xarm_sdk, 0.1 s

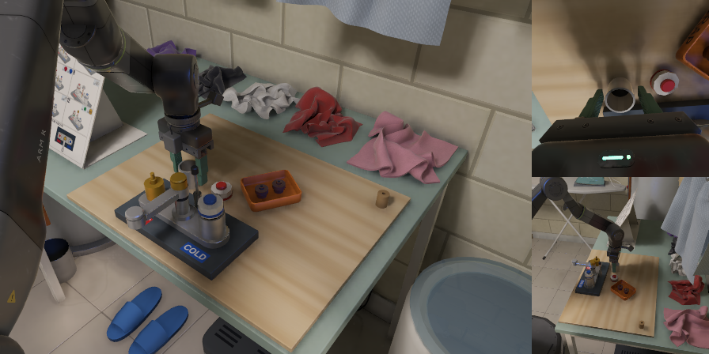R 583 338 40, 0 0 -100, 7 -100 0, 63. Base. Camera 119 -284 619, 59 52 -61, 66 -75 1
arm.set_servo_cartesian([582.5, 337.6, 40.5, 179.7, 0.1, 4.0])
arm.set_gripper_position(483)
base.move(0.0, 0.0, 0.0)

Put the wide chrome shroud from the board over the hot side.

arm.set_servo_cartesian([582.5, 337.8, 40.7, 179.8, 0.0, 4.0])
arm.set_gripper_position(313)
base.move(0.0, -0.1, 0.0)
